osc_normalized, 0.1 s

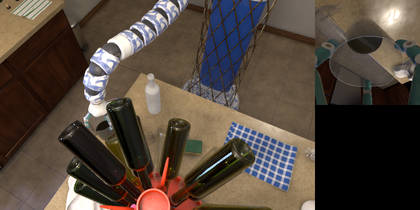R 954 -322 137, 17 -2 -99, 93 35 15, 111, tips 0 -64 147, 53 31 147, -57 32 147. Camera 1244 185 1102, -44 -27 -86, -47 88 -4

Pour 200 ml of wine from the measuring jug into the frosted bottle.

[0.001, 0.001, 0.062, 0.014, 0.001, -0.057, -0.35, 0.000, 0.000, 0.000, 0.000, 0.000, 0.000, 0.004, 0.009, 0.006]
